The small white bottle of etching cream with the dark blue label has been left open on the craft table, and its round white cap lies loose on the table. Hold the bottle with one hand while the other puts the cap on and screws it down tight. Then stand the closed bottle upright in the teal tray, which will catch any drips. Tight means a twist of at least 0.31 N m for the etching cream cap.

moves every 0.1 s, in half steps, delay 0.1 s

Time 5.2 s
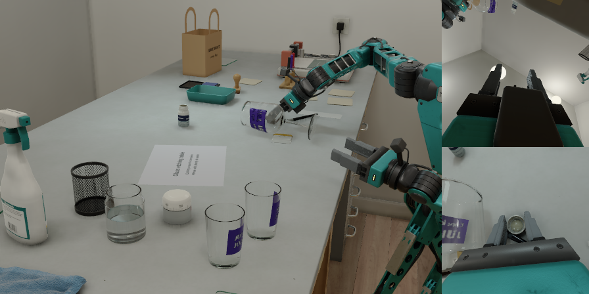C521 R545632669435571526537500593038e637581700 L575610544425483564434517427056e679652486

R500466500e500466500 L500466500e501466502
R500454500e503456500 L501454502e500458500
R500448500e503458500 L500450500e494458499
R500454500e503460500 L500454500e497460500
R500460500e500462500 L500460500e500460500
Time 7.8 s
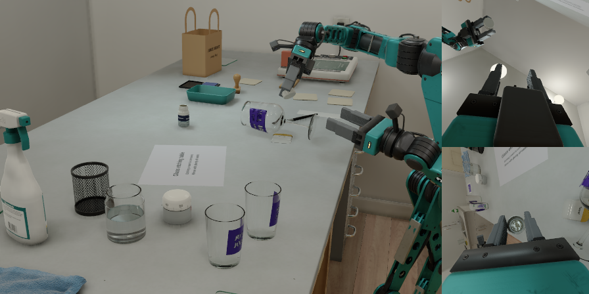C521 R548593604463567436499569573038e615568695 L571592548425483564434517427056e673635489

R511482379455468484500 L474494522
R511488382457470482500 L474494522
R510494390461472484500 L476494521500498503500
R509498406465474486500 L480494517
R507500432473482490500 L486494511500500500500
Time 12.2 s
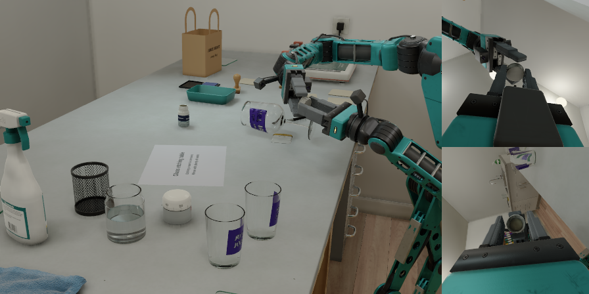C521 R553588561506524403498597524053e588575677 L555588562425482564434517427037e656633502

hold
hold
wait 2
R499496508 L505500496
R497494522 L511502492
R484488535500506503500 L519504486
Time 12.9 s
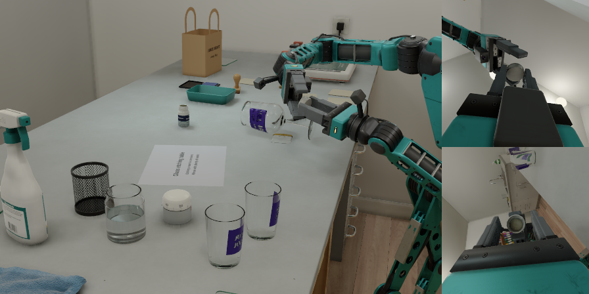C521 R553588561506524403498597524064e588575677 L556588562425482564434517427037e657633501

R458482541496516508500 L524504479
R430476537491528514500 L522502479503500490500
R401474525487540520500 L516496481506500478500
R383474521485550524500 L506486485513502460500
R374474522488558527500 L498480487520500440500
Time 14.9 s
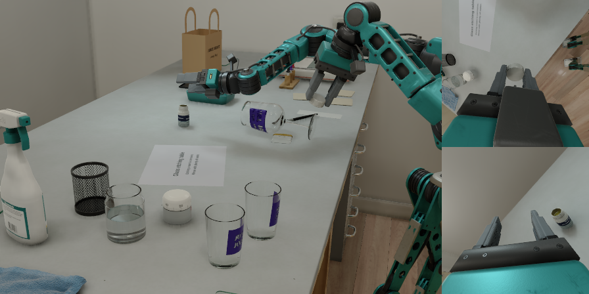C521 R474597640414516548548554569064e575565658 L559581543471593521596528509037e622575495

R518562541535530444500 L502514483484434459500e500408523
R514550525527520452500 L502512486484446469500e503410518
R508532511516512468500 L501506484491462482500e503452518
R504520505508506481500 L500508497496480488500e502480516
L499502498
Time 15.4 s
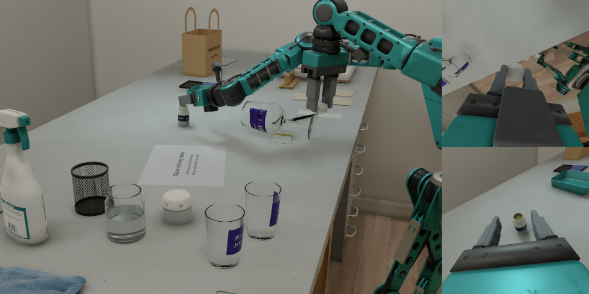C521 R478611650441530575579503561064e570569644 L560584539498600501582501558037e620556503

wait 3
L500500500
hold
hold
R497508502
R493520508
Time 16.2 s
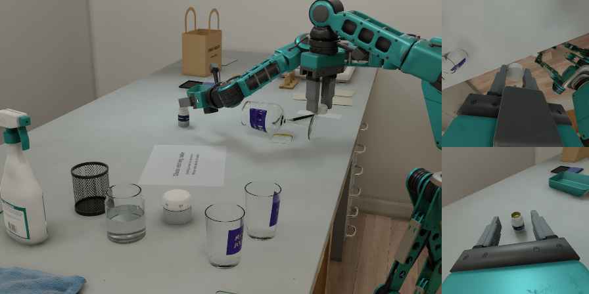C521 R478612651442531576580500561064e570569644 L560584539500600500580500560037e620555504

R486534515
R481546522
R479548526499502498500
R481546524
R482534523
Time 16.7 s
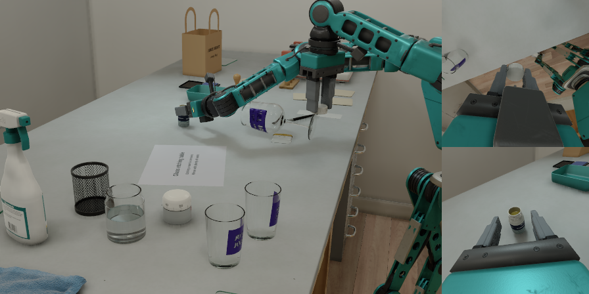C521 R474622655443531576580500560064e569577639 L560585539500600500580500560037e620555504

R486524521
R490514513
R493508508
hold
R500502500
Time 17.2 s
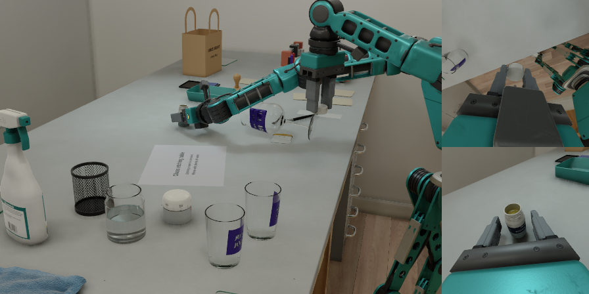C521 R471628660443531576580500560064e569584633 L560585538500600500580500560037e620555504

hold
R500500500
hold
hold
R500500500500500500468
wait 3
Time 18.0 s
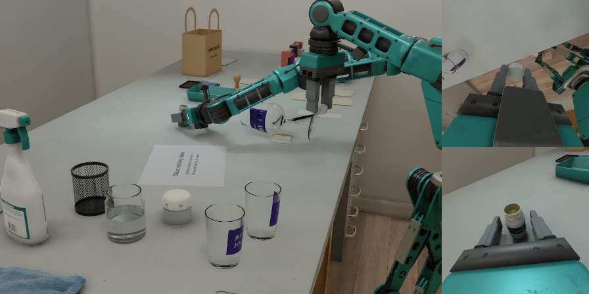C521 R471628660443531576580500560051e569584632 L560584539500600500580500560037e620555504

hold
hold
hold
hold
R500500500500500500494
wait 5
R500490500
R502478499
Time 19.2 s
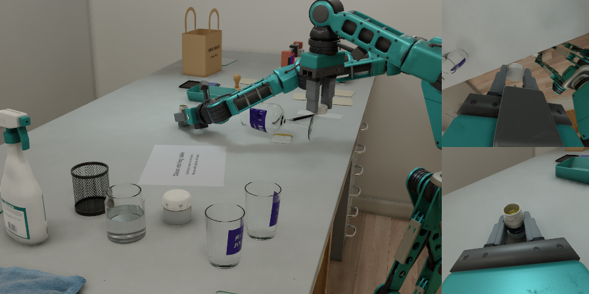C521 R471628660443531576580500560036e569584632 L560584539500600500580500560037e620555504

R507466492500498500500
R513458480500494500500
R527462460500486500500
R542470439500482500500
R556480421500476500500e514458552 Le502500499
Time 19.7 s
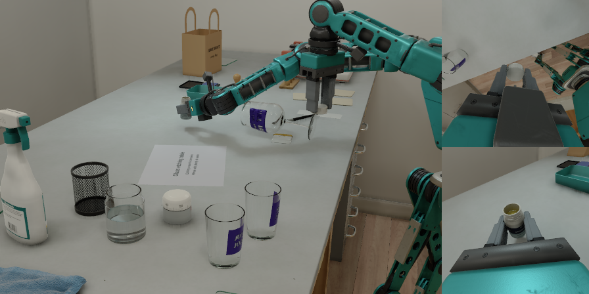C521 R475619653438531571575500566036e570572647 L560585539500600500580500560037e620555504

R563490405500472500500e514464539
R567494400500470500500
R569494398500470500500
R570494397500470500500
R569494396500470500500e498488494
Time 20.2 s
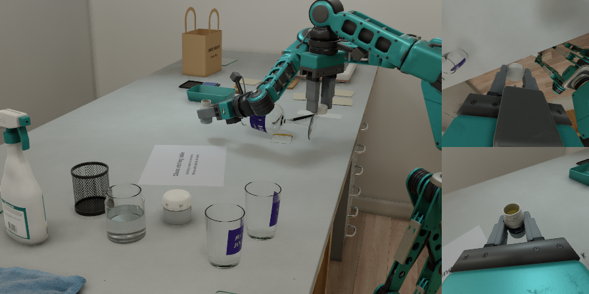C521 R492616630422531554557500582036e573566654 L560584539500600500580500560037e620555504

R569494396500468500500e496486488
R569494396500468500500
R571496394500470500500
R571494394500470500500
R571494394500468500500
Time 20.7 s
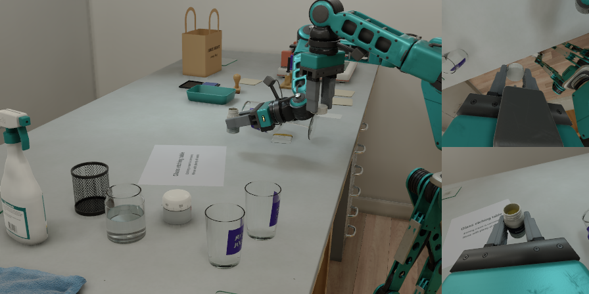C521 R511614601409531529531500595036e572564650 L560585539500600500580500560037e620555504

R572494396500468500500e487492452
R572494396500470500500e486492438
R572494396500470500500e488496437
R573494395500468500500e491500432
R573494398500468500500e494502432
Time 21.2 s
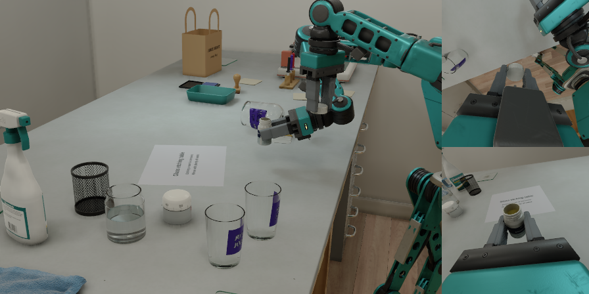C521 R534612570405531498498500600036e568563632 L560585539500600500580500560037e620555504

R575492396500468500500e498500427
R575492396500470500500e501498422
R569494403500472500500
R561494414500474500500
R546496438500480500500
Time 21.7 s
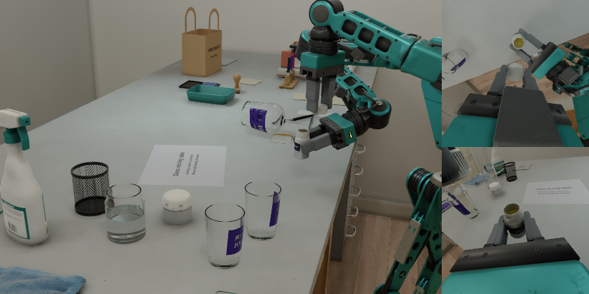C521 R552610544408531474473500596036e568563616 L560584538500600500580500560037e620555504

R528496461500488500500
R514498482500494500500
R504500495
R500500500
hold
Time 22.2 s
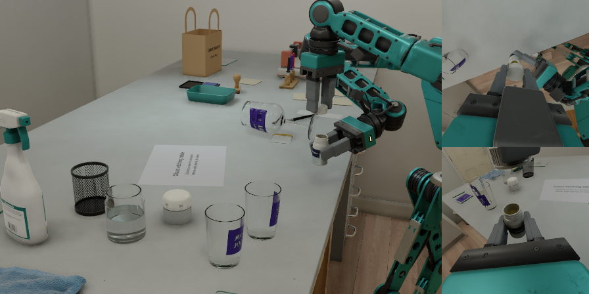C521 R560610535412531465463500593036e569563609 L560585539500600500580500560037e620555504

hold
L503508498
L505518494
L507532490e507508472
L509544488498500501500e511506464
L508546491e508506471
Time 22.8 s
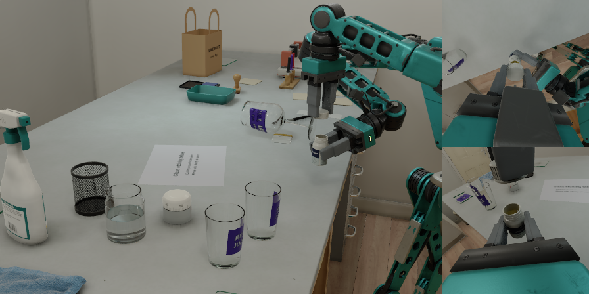C521 R560610535412531465463500593036e569563609 L561589537500600500580500560037e621556501

L508542494
L502530496
L499522498
L500514500
L502508499
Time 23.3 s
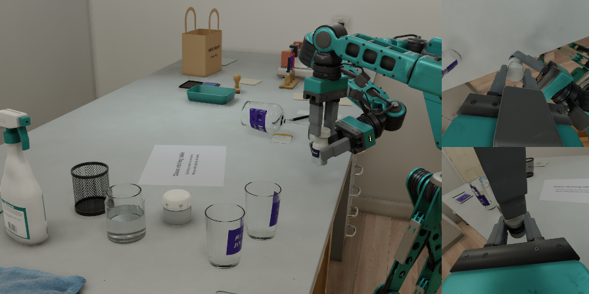C521 R560610535412531465463500593036e569563609 L562598536500600499580501560037e622559496

hold
hold
hold
L500504500
L500508500500504500500
R500500500500496500500 L500506500500524500500
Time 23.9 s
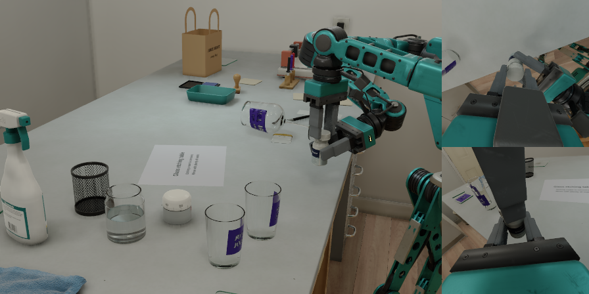C521 R560610535412531465463500593036e569563609 L562600536499600499580501560037e622560495

R500500500500492500500 L500502500500548500500
R500500500500490500500 L500502500499578498500
R500500500500488500500 L500502500499602498500
R499498498498486501500 L500500500499612498500
R500498497498484501500 L502500499499614498500
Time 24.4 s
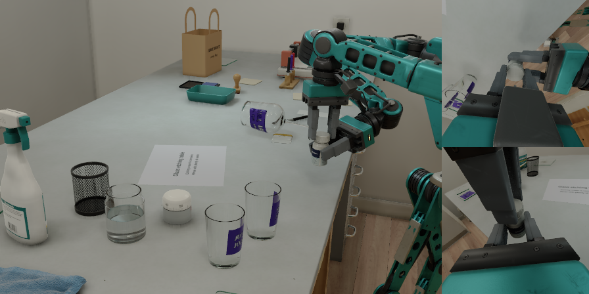C521 R560610534415532458456499590036e569562613 L562601536499600500600501508037e622561495

R502498499498484501500 L502500499499614498500
R502500499500486503500 L502502499500612497500
R500500500500486503500 L500502500500612497500
R502498499500486503500 L500500500499614498500
R502498499498486501500 L500500500499614498500
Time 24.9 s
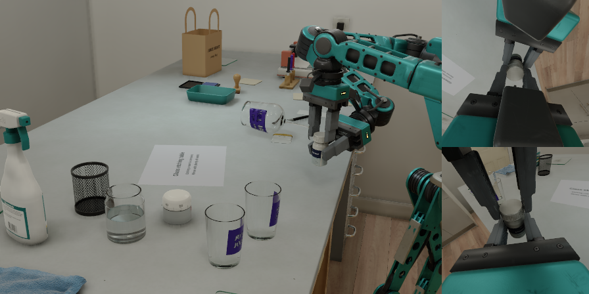C521 R560610534422531446444500583036e568560620 L562601536499600500554501416037e622561495

R502498499500484500500 L500500500499614498500
R502498499501484502500 L500500500499614498500
R503500500500486503500 L500502500499614498500
R502500499498486501500e501490522 L500502500499614498500
R502498499498486501500 L500500500499612498500
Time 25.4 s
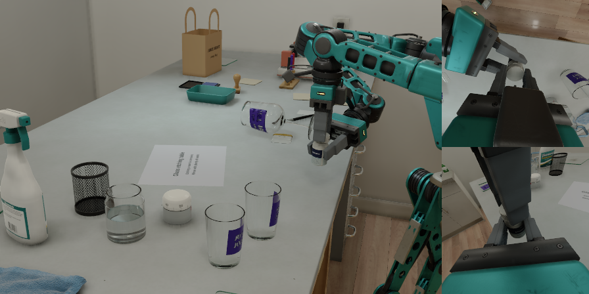C521 R560610534430531436433500574036e568559627 L562601536499600500451499413037e622561495

R503498500500486503500 L501500502499612498500
R503500500500484503500 L501502502500614497500
R503500498500484503500 L500502500500614497500
R502498499500486503500 L500500500500612497500
R503498498500486503500 L500500500500614497500
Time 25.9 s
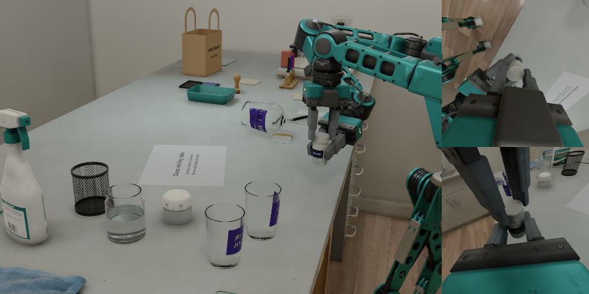C521 R560610533440531427423500564036e569557633 L562602536499600499400499502037e622561495

R502498499500484503500 L500500500499614498500
R502498499500484503500 L501500502499614498500
R503498500500486503500 L501500502499612498500
R502500499501486502500 L501502502499610498500
R502500499500486500500 L500502500499606498500
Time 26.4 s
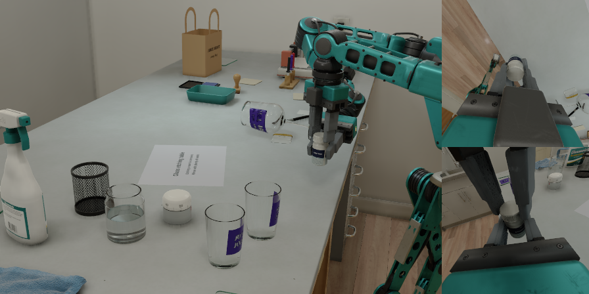C521 R561610533450531419415500552036e570557640 L562601536499600500454500589037e622561495

R502500499500488500500 L500502500499590498500
R502500499500490503500 L500500500499574498500
R502498499500490503500 L502500499499556498500
R503498500500490500500 L502500499499540498500
R503498500500490500500 L501500502500524497500
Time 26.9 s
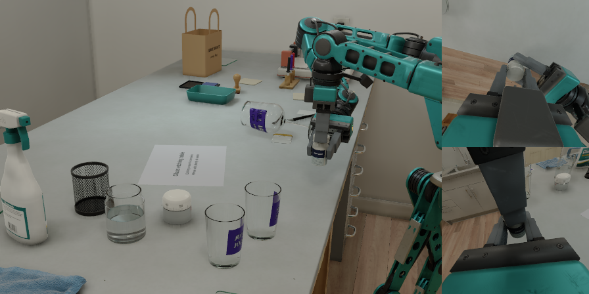C521 R561610533457531415411499545037e570557643 L562602536499600500527501596037e622561495

hold
L501500502500506500500
hold
R500500497
R500500497 L501502502500506500519
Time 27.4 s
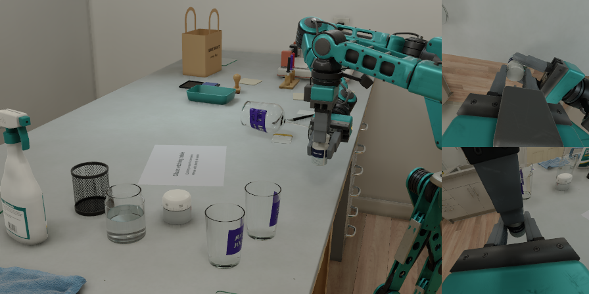C521 R561610533459531414410499543036e571557644 L562602536499600500535501594037e622561495

hold
hold
hold
R500500500500502500500
hold
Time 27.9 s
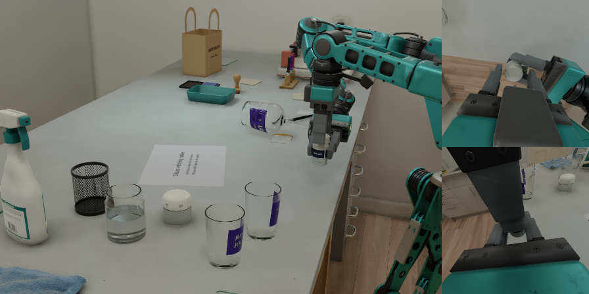C521 R561610533461531413409499541036e571558644 L562602536499600500537501593056e622561495

hold
L502496499
L502490499
R500500500500502500500 L502478496501500502500
L506466491501500504500
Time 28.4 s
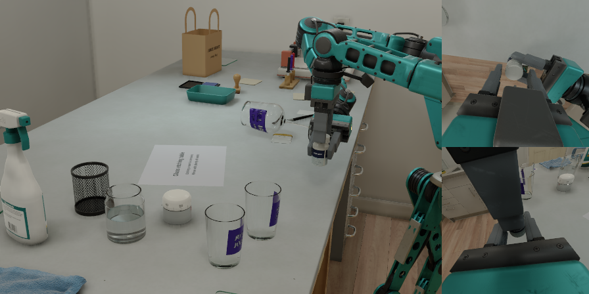C521 R561610533460531414409499542036e571557644 L563599535499600500537500593056e623560495

R498502504 L516456475501500514500
R493500510499502498500 L529452458502500526500
R482494529499506498500 L542458439505500536500e565504394
R467486550500512500500e518506554 L550464427505500544500e585516384
R450476573500518500500e530510580 L552470429505500544500
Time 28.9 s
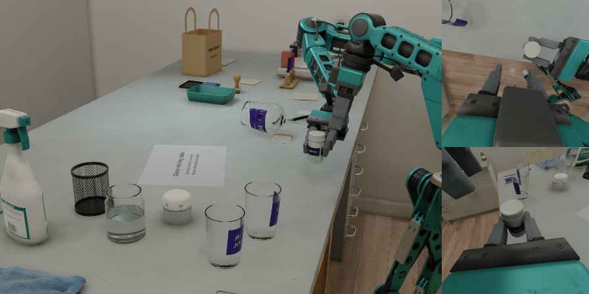C521 R557609539455531416412500547036e573558651 L572588522471596502536508593056e637559472

R440470590502522499500e541506592 L547474440503502538500
R435468599500522497500e551508592 L535482456503502528500
R434468602499522498500e558512587 L521488472500500517500
R434472605500524500500e561518582 L509496486500500507500
R435476606502526499500e561526572
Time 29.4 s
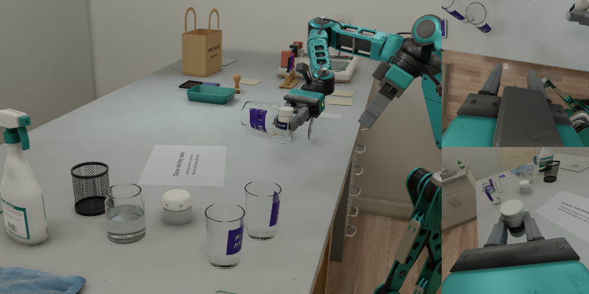C521 R539600566439532427423501564036e587562675 L580583511450586505534515593056e654562458

R436480608500526497500
R440484610500526497500
R441486612502526499500
R443488613502526499500
R445490614500526500500
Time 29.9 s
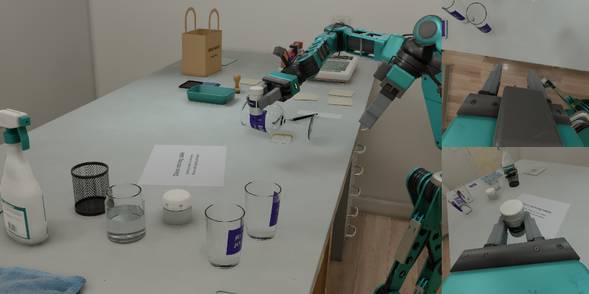C521 R524596594425534443440502580036e600567688 L580583511450586505534514593056e654562458

R448492614502528499500
R451492617502528499500
R453496618502528499500
R456498621500528497500
R459498621500528497500
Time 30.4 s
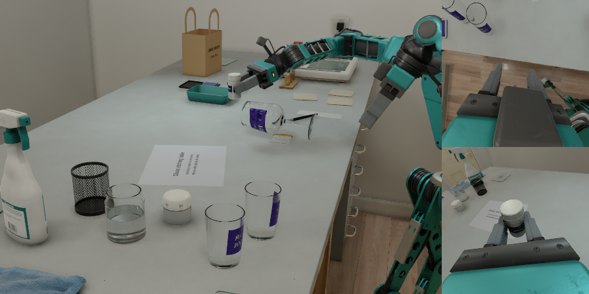C521 R510594626414536464462502593036e612573694 L580583511450586505534514593056e654562458

R461502622502528499500
R465504624502530499500e516510505
R470504623502530499500e512514503
R473506623499530498500e510510503
R477510625499530498500e507502502
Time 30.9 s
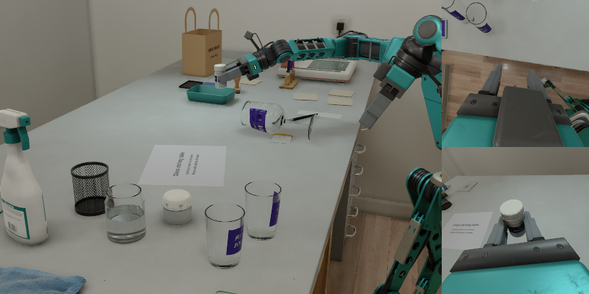C521 R500595661408537489489502599036e618576696 L580583511450586505534514593056e654562458

R479512626502530499500e500500500
R482514626502530499500e500498500
R487518625502530499500e496500498
R492524626502530499500
R495526624500530497500
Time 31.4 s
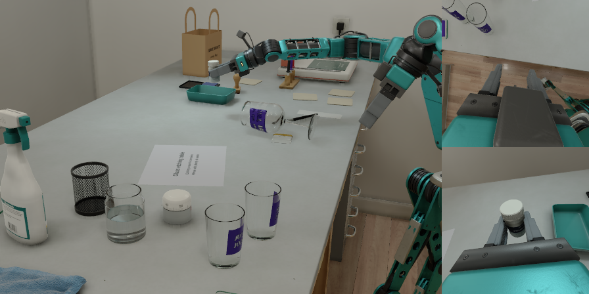C521 R495600696409539515517501598036e618576696 L580583511450586505534514593056e654562458

R500534620500530497500
R502538616502530499500
R503536608502526499500
R504534595500522497500
R503524568502516499500
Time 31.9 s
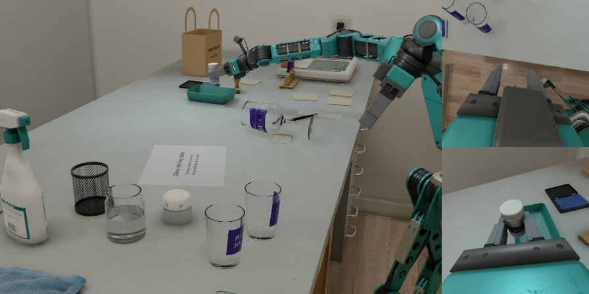C521 R495609728417541539543500590036e612573694 L580583511450586505534514593056e654562458

R503514540500510500500
R502506519500506500500
R501502504
hold
hold
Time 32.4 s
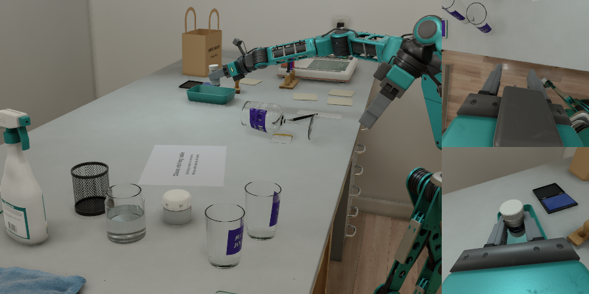C521 R495612736420541545549500587036e608572692 L580583511450586505534514593056e654562458

hold
R500508500
R500518500
R501530502
R501540502
R501544502
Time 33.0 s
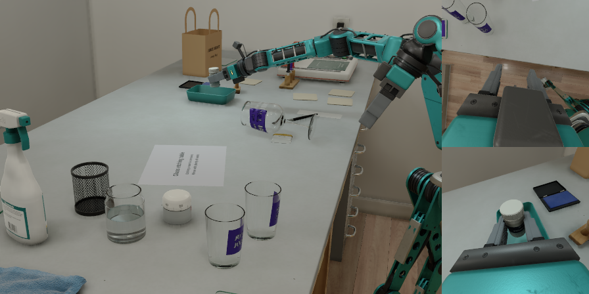C521 R495616736420541545549500587036e606572691 L580583511450586505534514593056e654562458

R501544502499502498500
R502536499
R500526500
R500516500
R501508502
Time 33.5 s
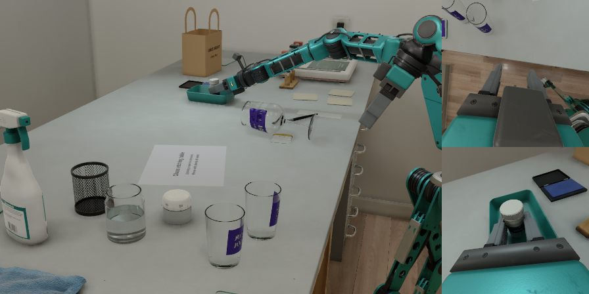C521 R495626736421541545549500587036e601572688 L580583511450586505534514593056e654562458

hold
R500502500
hold
hold
R500502500500500500524
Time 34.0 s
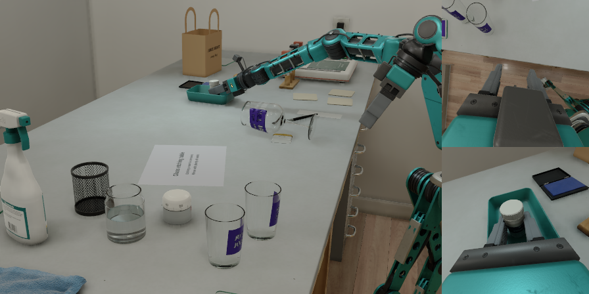C521 R495627736421541545550500587036e601573688 L580583511450586505534514593056e654562458

hold
hold
hold
hold
hold
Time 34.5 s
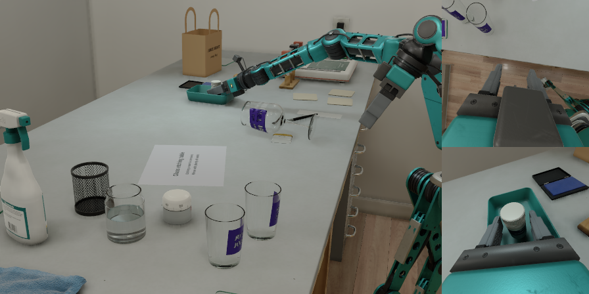C521 R495627736421541545550500587060e601573688 L580583511450586505534514593056e654562458

hold
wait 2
R503496498
R506490495
R517478492
R526468485498500497500
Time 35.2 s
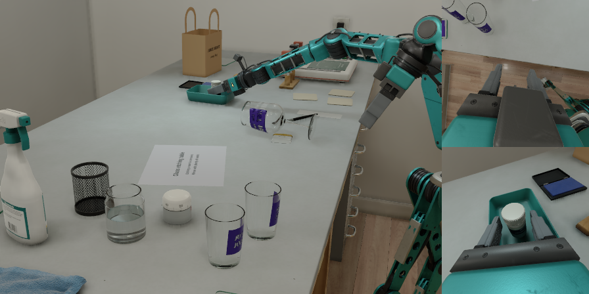C521 R496626735421541545550500587060e602572689 L580583511450586505534514593056e654562458

R539458478496500491500e566500535
R548450471493500488500e571498532 Le503498500
R554448469491500484500
R554450469490498480500
R542462473492498483500
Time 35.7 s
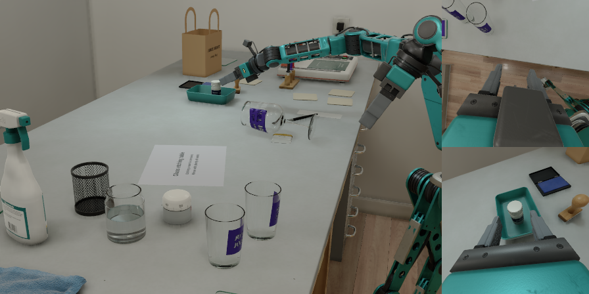C521 R509613728426552543550500586060e620572697 L580583511450586505534514593056e654562458

R530478483496500488500
R514492492498500494500
R503498498 L500500500
hold
hold
